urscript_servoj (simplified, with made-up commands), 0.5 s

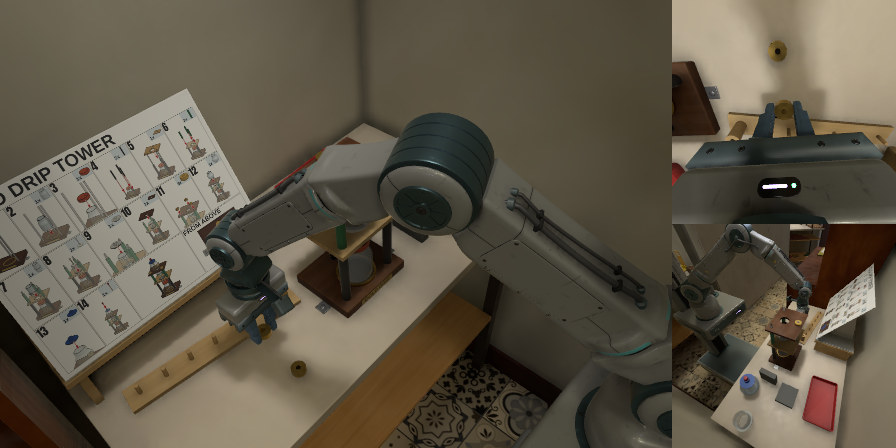R joints -27 47 -5 86 5 49 14, 595 233 67, -1 0 -100, -10 100 0, 26. Torso joints 433. Camera 88 473 844, 54 -46 -70, -69 -72 -7
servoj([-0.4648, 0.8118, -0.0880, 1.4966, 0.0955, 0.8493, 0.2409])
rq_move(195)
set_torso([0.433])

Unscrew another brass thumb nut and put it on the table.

servoj([-0.4709, 0.9027, -0.0885, 1.4939, 0.1171, 0.7564, 0.2864])
rq_move(255)
